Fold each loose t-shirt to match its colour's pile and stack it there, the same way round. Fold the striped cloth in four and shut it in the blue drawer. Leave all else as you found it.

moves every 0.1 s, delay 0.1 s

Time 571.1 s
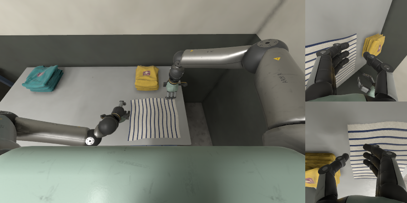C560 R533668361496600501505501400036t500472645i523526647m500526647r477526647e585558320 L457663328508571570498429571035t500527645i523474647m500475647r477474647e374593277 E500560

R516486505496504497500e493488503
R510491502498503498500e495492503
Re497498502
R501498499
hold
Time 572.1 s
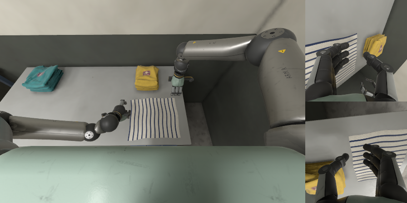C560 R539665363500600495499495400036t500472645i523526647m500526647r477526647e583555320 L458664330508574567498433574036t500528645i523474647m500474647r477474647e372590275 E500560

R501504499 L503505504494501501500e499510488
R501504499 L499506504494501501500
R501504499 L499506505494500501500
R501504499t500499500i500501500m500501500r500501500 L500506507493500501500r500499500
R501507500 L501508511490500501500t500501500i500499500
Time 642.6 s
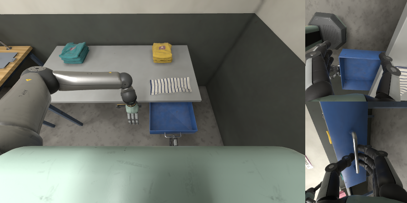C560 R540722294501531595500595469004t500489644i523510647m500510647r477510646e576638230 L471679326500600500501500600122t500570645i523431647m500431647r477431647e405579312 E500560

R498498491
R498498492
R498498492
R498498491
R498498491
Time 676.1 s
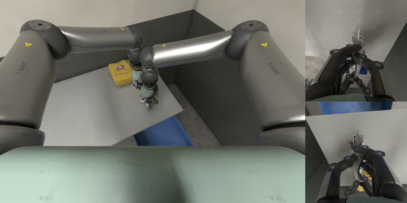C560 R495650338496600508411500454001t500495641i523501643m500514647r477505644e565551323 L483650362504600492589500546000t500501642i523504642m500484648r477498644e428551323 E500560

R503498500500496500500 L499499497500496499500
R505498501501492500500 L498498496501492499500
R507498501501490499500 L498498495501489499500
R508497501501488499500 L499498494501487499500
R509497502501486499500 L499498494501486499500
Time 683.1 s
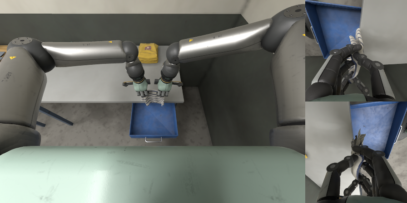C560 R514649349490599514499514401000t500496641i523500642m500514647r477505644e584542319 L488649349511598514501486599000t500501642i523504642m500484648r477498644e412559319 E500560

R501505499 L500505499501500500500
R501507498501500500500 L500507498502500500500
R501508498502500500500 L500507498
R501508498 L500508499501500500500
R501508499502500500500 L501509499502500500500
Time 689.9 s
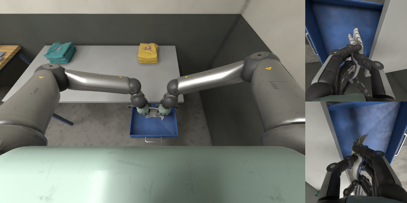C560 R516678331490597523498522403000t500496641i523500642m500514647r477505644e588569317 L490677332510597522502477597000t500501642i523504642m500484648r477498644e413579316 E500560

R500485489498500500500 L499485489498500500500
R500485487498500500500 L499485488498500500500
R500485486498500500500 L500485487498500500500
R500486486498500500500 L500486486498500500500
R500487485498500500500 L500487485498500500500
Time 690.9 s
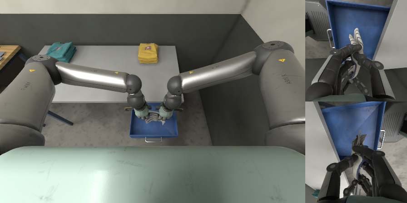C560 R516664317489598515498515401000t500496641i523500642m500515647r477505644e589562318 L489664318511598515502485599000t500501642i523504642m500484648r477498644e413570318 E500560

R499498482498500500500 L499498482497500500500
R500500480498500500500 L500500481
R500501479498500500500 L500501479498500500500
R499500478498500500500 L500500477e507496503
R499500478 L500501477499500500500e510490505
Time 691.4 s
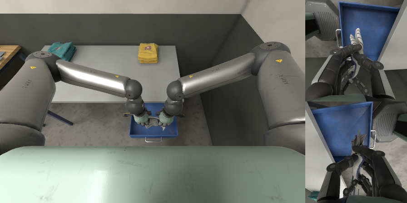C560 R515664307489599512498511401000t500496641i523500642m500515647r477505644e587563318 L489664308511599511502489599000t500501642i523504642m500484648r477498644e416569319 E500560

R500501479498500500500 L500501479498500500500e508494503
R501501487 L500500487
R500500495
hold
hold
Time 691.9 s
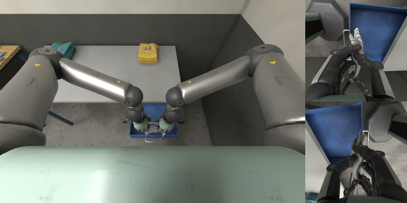C560 R515665300489599509498509400000t500496641i523500642m500515647r477505644e585565319 L489665301511599509502491600000t500501642i523504642m500484648r477498644e418568320 E500560

hold
hold
hold
hold
hold
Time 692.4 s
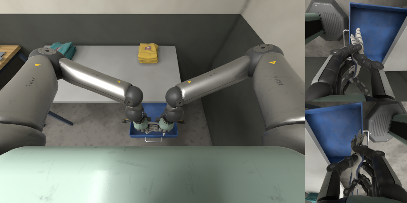C560 R515665300489599509498509400000t500496641i523500642m500515647r477505644e585565319 L489665301511599509502491600000t500501642i523504642m500484648r477498644e418568320 E500560

R500501491 L499501491
R500502483499500500500 L499502483499499500500
R500502481498500500500 L500502481498500500500
R500502484 L500503483
R500504488499500500500 L500504488499500501500
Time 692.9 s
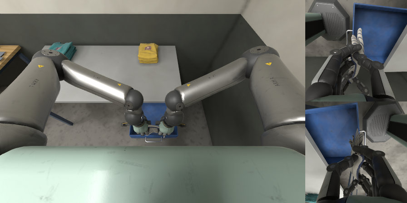C560 R515666294489599508498507400000t500496641i523500642m500515647r477505644e583567319 L489666295511599507502492600000t500501642i523504642m500484648r477498644e420570320 E500560

R500506490499500500500 L500506491
R500511492499500500500e498507499 L499511492499500500500
R500515492 L499515492
R500518493 L499518493
R500520493499500500500 L499520493499500500500
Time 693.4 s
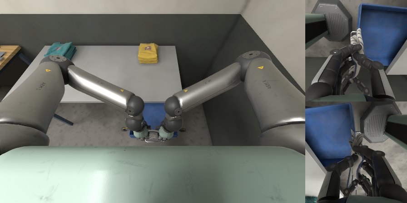C560 R515672290489599506498506400000t500496641i523500642m500515647r477505644e582573318 L488672291510599506502494600000t500501642i523504642m500484648r477498644e421576319 E500560

R501519495 L500519495
R501517496 L500517496
R500513498 L500514498
R500510500 L499510501
R500507505499500500500 L499507505499500500500
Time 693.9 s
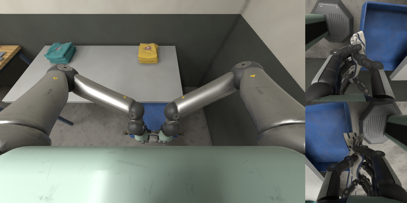C560 R515681288489599505498505400000t500496641i523500642m500515647r477505644e582580316 L488681289510599505502495600000t500501642i523504642m500484648r477498644e420583317 E500560

R501505510 L500505510
R501504514 L500504514
R501504516 L500504515
R500504515499500500500 L500504515499500500500
R500504514 L500504514
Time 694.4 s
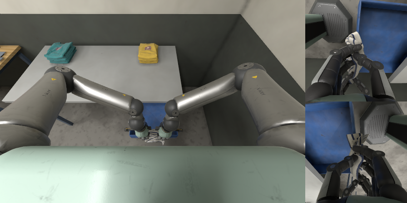C560 R515685295490599504498504400000t500496641i523500642m500515647r477505644e585579315 L489685296510599504503496600000t500501642i523504642m500484648r477498644e418582316 E500560

R501504512499500500500 L499504512
R501504511 L499504511499499499500
R500504510 L500504510e499497501
R500504509499500500500e500498501 L500505510499500500500e501497502
R501504509e500497501 L500504509
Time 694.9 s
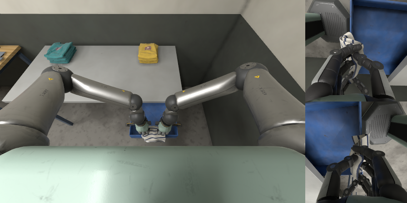C560 R515687302490599502498502400000t500496641i523500642m500515647r477505644e586578315 L489687303510599502502498600000t500501642i523504642m500484648r477498644e417581316 E500560

R501504509499500500500e501499500 L500504509
R500505508e501500500 L499504508499500500500
R500504507 L499504507
R500504507499500500500 L499504507
R501503506 L500504506
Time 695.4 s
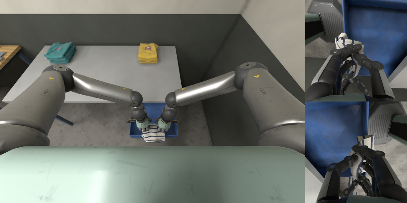C560 R515690307490599500498500400000t500496641i523500642m500515647r477505644e585579315 L489690308510600500502500600000t500501642i523504642m500484648r477498644e417582316 E500560

R501502503 L500502504
R501500500
hold
hold
hold
hold
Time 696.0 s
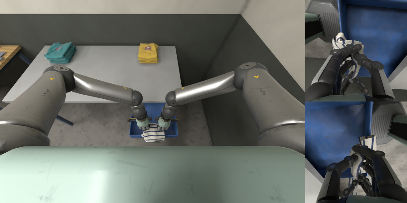C560 R515691308490599500498499400000t500496641i523500642m500515647r477505644e585579315 L489691309510599500502500600000t500501642i523504642m500484648r477498644e418582316 E500560

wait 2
R500497495 L499496495
R500494492501500500500 L499493491
R500491490502500500500 L500492489
R500490489 L500491489501500500500
R500490487501500500500 L499490488
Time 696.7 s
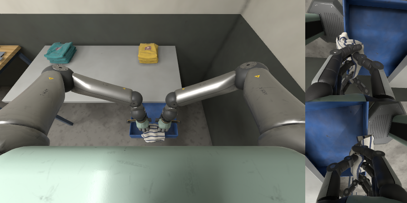C560 R515688305490599501498501400000t500496641i523500642m500515647r477505644e586578315 L489688305510599501502499600000t500501642i523504642m500484648r477498644e417581316 E500560

R500489487502500500500 L499489487502500500500
R500488487502500500500 L500488487
R500487487502500500500 L500487487502500500500
R500486486502500500500 L500486487
R499485487 L500486486501499500500
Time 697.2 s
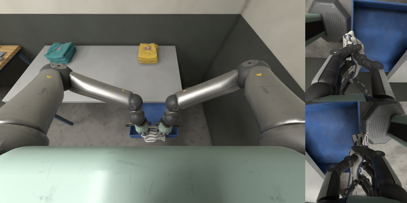C560 R515681298489599505498505400000t500496641i523500642m500515647r477505644e586576316 L489681299510599504502496600000t500501642i523504642m500484648r477498644e417579317 E500560

R500485487501500500500 L500485486501499500500
R500484488 L500484488501500500500
R500483488e495490504 L500483489
R500483488e493489504 L500483488
R500483489501500500500 L499483488500500500500
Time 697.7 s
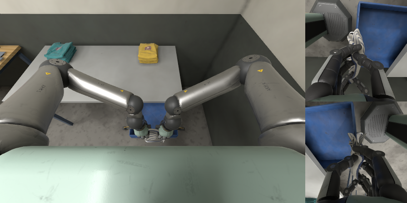C560 R515673292489599506498506400000t500496641i523500642m500515647r477505644e583572318 L489673292511599505502495600000t500501642i523504642m500484648r477498644e419576319 E500560

R499483489 L499483489
R499483490 L500483490
R500483490 L500483490501500500500e508487505
R500484491 L500484491e511480507
R500485493 L501485492e513477507
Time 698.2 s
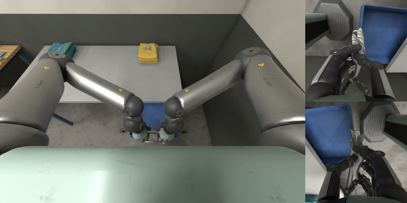C560 R515664287489599507498507400000t500496641i523500642m500515647r477505644e579567320 L488664288511599506502494600000t500501642i523504642m500484648r477498644e423569321 E500560

R500486493 L501485493e509479506
R499486494501500500500 L500486494
R499487495e493486503 L499488495e504486502
R500490495e494484503 L499490495e505486502
R500494496 L500493497e502491501
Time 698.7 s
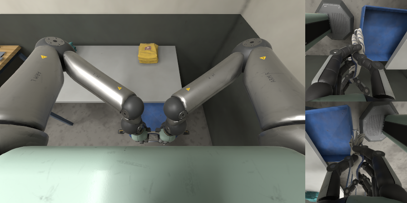C560 R515657285489599508498507400000t500496641i523500642m500515647r477505644e575560322 L488657285511599506502494600000t500501642i523504642m500484648r477498644e428560323 E500560

Le500497499
hold
hold
hold
hold
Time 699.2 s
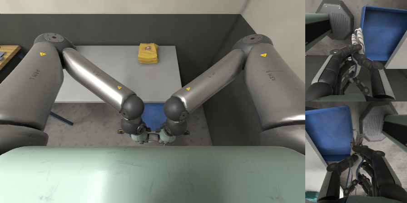C560 R515657284490599507498507400000t500497641i523500642m500515647r477505644e574559322 L488656285511599506502494600000t500501642i523504642m500484648r477498644e428559323 E500560

hold
hold
hold
hold
hold
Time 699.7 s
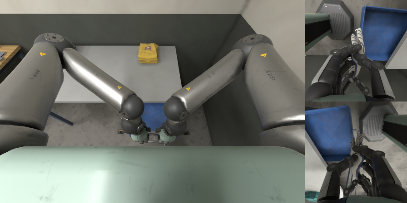C560 R515657284490599507498507400000t500497641i523500642m500515647r477505644e575559322 L488656285511599506502494600000t500501642i523504642m500484648r477498644e428559324 E500560

hold
hold
hold
hold
hold
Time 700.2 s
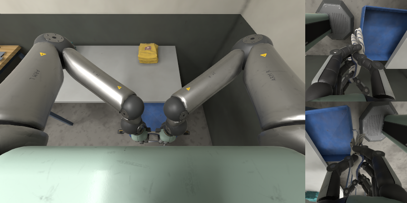C560 R515657284490599507498507400000t500497641i523500642m500515647r477505644e575559322 L488656285511599506502494600000t500501642i523504642m500484648r477498644e428559324 E500560

hold
hold
hold
hold
hold
hold
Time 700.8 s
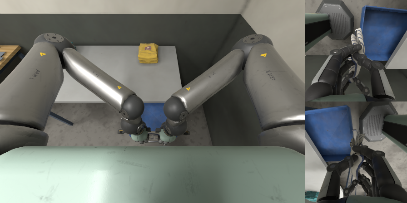C560 R515657284490599507498507400000t500497641i523500642m500515647r477505644e575559322 L488656285511599506502494600000t500501642i523504642m500484648r477498644e428559324 E500560

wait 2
R500504498 L500505497
R500509496 L500510496
R500513496 L500513496501500500500
R500516496 L500515496
R501518496 L500518496
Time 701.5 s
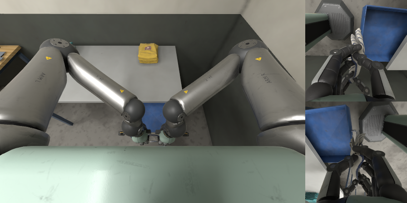C560 R515662283490599507498507400000t500496641i523500642m500515647r477505644e574565321 L488662284511599507502493600000t500501642i523504642m500484648r477498644e429564323 E500560

R500518498 L500519497
R500518499 L500519499
R500519500 L500519500
R501518501 L500518501
R501516501 L500516502m500520492
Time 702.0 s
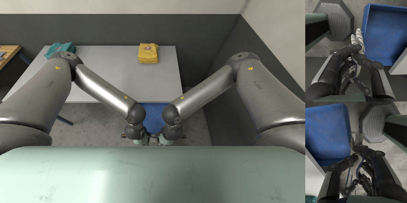C560 R515673283490599507498507400000t500497641i523500642m500515647r477505644e577574319 L489673284511599507502493600000t500501642i523504642m500484648r477499644e428573321 E500560

R500514501 L499514502
R500511501e502504498 L499511501
Re501499500 L499506500
R500501500500500500500
hold
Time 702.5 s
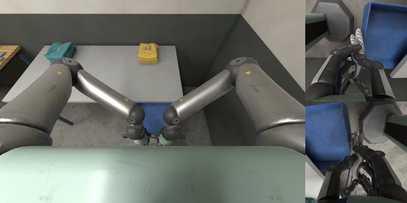C560 R515678284490599507498507400000t500496641i523500642m500515647r477505644e577576319 L489678285511599507502493600000t500501642i523504642m500484648r477499644e426577320 E500560

hold
hold
hold
hold
hold
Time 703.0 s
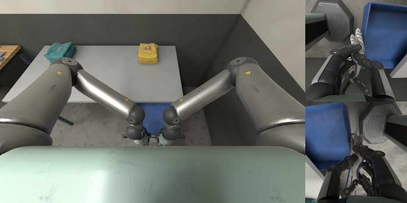C560 R515678284490599507498507400000t500496641i523500642m500515647r477505644e577576319 L488678285511599507502493600000t500501642i523504642m500484648r477499644e426577320 E500560

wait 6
L500500499
hold
hold
hold
hold
R500501503 L500501503
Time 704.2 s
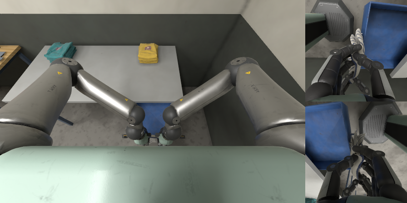C560 R515678284490599507498507400000t500496641i523500642m500515647r477505644e577576319 L489678285511599507502493600000t500501642i523504642m500484648r477499644e426577320 E500560

R500502507499500500500 L500502507
R500503509 L500503509
R500504510 L500504510499500500500e495496500
R501505511499500500500 L500504511
R501504511 L500505512
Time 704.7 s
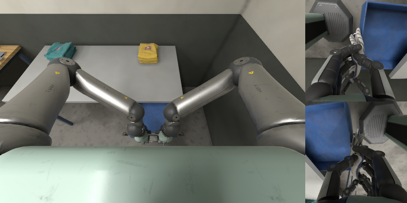C560 R515680289490599506498506400000t500497641i523500642m500515647r477505644e581575318 L489680289510599506502494600000t500501642i523504642m500484648r477499644e424575320 E500560

R500505512499500500500 L500506512499500500500
R500506512 L500506512
R501507513499501500500 L500506513499500500500
R501507514 L500507514
R500507515499500500500 L500507515499500500500
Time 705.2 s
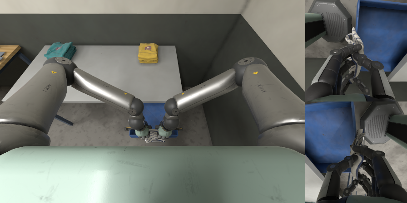C560 R515683296490599504497504400000t500497641i523500642m500515647r477505644e584576317 L489683297510599504502496600000t500501642i523504642m500484648r477499644e421576319 E500560

R500508515 L500508515499500500500
R501508515499500500500 L499508515498500500500
R501509515498500500500 L499509516
R501510516 L500509516499500500500
R501510516499500500500 L500510515499500500500
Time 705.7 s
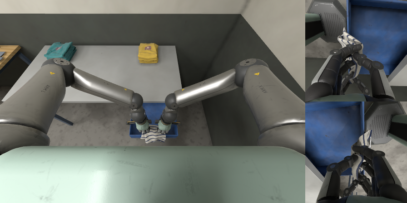C560 R515688305490599501497501400000t500497641i523500642m500515647r477505644e584577316 L489688306510599501503499600000t500501642i523504642m500484648r477499644e420577319 E500560

R501510514499500500500 L500511515499500500500
R500511513498500500500 L500512514499500500500
R501513513 L500512513498500499500e504503500
R501513512499500500500 L499513512
R500513512 L499513512499500500500
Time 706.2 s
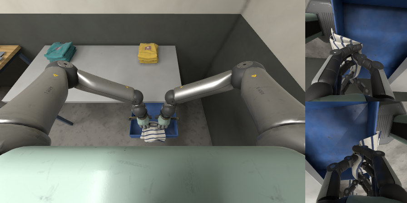C560 R516695313490599498498498400000t500497641i523500642m500515647r477505644e583579316 L489695314511599498503502600000t500501642i523504642m500484648r477499644e422579318 E500560

R500513512499500500500 L499513511
R501513510 L500512512499499500500
R501512510499500501500 L500512510
R501511510e494504500 L500511510500500500500
R501511509 L499511509
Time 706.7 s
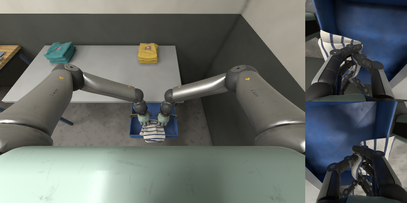C560 R515702320489599496498496400000t500497641i523500642m500515647r477505644e580583316 L490702320510599496502504600000t500501642i523504642m500484648r477499644e425583318 E500560

R501510508500500500500 L499511509500500500500
R501510507 L499511508
R501509507i500498500 L499509507500500500500
R501508507500500500500 L499508506
R500507506 L499508506
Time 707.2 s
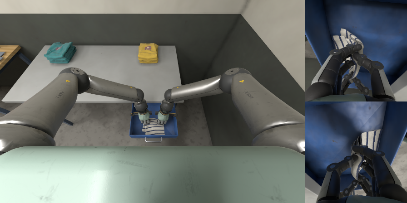C560 R516708325489599495498495400000t500497641i523500642m500515647r477505644e577586315 L490708325510599495503504600000t500501642i523504642m500484648r477499644e428586317 E500560

R500507504t500514492i500499499 L499507505499500500500
R501504502m500483494
L500500500
hold
hold
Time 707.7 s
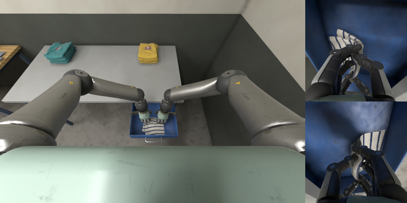C560 R516711327489599495498495400000t500497641i523499642m500515647r477505644e575587315 L490711327510599494503505600000t500501642i523504642m500484648r477499644e430587317 E500560

hold
hold
R500502501 L499502502
R501505503 L499505504501499500500
R501507505 L499507505
R501507507 L498508506501500500500
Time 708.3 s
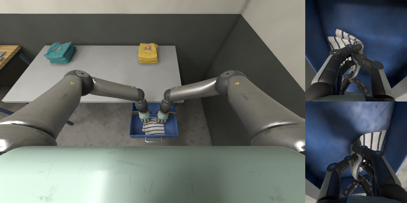C560 R516712328489599495498495400000t500497641i523499642m500515647r477505644e574588315 L490712329510599495502505600000t500501642i523504642m500484648r477499644e431589316 E500560

R501508507 L498509507
R501509508501500499500 L499509508501500500500
R501510509 L499509510e505512494
R501509510e494513495 L498509510e505513494
R501509510501501500500 L498510510501499500500
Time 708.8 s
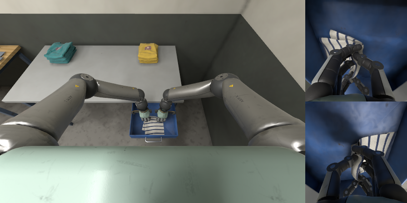C560 R516718333490599496498496400000t500497641i523499642m500515647r477505644e570593313 L490718333511599496502504600000t500501642i523504642m500484648r477499644e434593314 E500560

R502509510 L499509510502499500500
R502508511502500500500r500493497 L499507510
R501507510 L498507511502500501500
R501506510502500500500 L498506510
R502505509 L499505509502500500500
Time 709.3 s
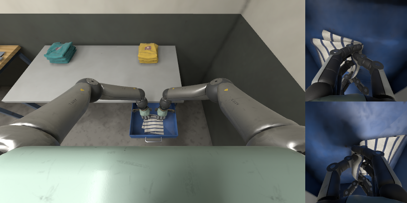C560 R516722339490599498497498400000t500497641i523499642m500515647r477505644e566596312 L490722340510599499502501600000t500501642i523504642m500484648r477498644e438596313 E500560

R502504507501500500500 L499504508
R502504506 L498504507
R502502504501500500500
R501500501
hold
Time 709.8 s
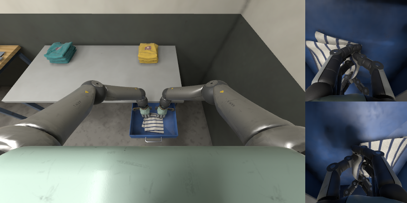C560 R516724343489599499497499400000t500497641i523499642m500515647r477505644e564597311 L490724343510599500502500600000t500501642i523504642m500484648r477498644e441598312 E500560

hold
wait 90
R502499499501500499500t500512494i500500501m500484494r500494498 L499499500t500485491m500520493
R502500499t500509496i500502501m500486495r500496498 L499500500501500500500t500491495i500497501m500517494r500503498
R502500500501500500500t500505498i500504502m500489496r500498499 L499500500t500504501i500489504m500509497r500495501
R501500500502500500500t500497502i500509504m500493498r500502501 L498500500501499500500t500509503i500488505m500508498r500494502
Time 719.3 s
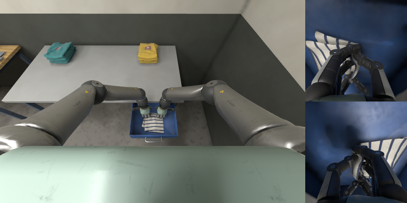C560 R516724343490600500498500400001t500496641i523500642m500515648r477506645e564597311 L490724343510599501502499600000t500501642i523503642m500484648r477497644e440598312 E500560

R501500500t500488504i500514504m500499499r500508502 L499500500502499500500t500513503i500487504m500504498r500491502
R500500500502500500500t500490504i500509503m500497499r500505502 Lt500510503i500494502m500506498r500495502
Rt500488502i500508501m500501499r500507501 L501499500502500500500t500512502i500494501m500500499r500494501
R500499499502500500500t500496501i500502500m500500499r500502500 L501499500t500504501i500498500r500498500
R500500500t500496500i500504500m500504500r500504500 L500500500t500504500i500495500m500495500r500496500
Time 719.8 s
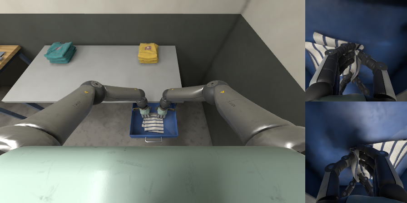C560 R516725343490599503498503400011t500485645i523513647m500513646r477513647e565597311 L490725344510599504502496600008t500515645i523489647m500489646r477488647e440598312 E500560

R500500500502500500500t500499500i500502500m500502500r500501500 L500500500501500500500t500499500i500498500m500497501r500499500
Rt500496500i500505500m500505500r500505500 Lt500503500i500495500m500495501r500496500
R500499500501500500500t500494500i500506500m500506500r500506500 L500499499501500500500t500506500i500493500m500493500r500493500
R500499500
hold
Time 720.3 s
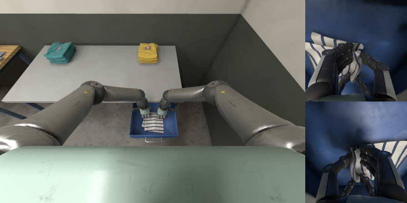C560 R516725344490599506498505400021t500480645i523519646m500519646r477519647e566597311 L490725345510599505502495600020t500519645i523482647m500482647r477482647e439598312 E500560

Lm500498500
hold
hold
R500499500501500500500 L500499501502500500500
R500498502502500500500 L500499502
R500497502503500500500 L500498502503501500500
